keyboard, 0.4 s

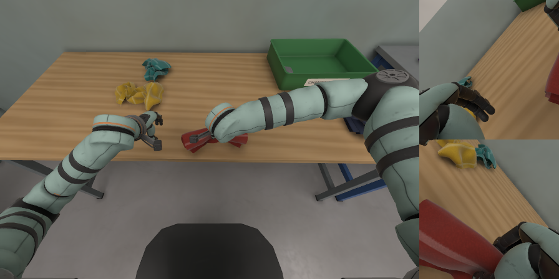R 11 457 323, 0 100 0, -13 0 99, 6, tips 13 27 104, 17 46 105, 3 46 104. L -174 425 314, 1 98 17, -9 17 -98, 44, tips 13 -11 104, 18 -68 105, 3 -68 106. Base. Head 0 48. Camera 532, 0 84 55, 100 0 0

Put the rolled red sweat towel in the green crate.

R> d17 r18 w8 q3 x6
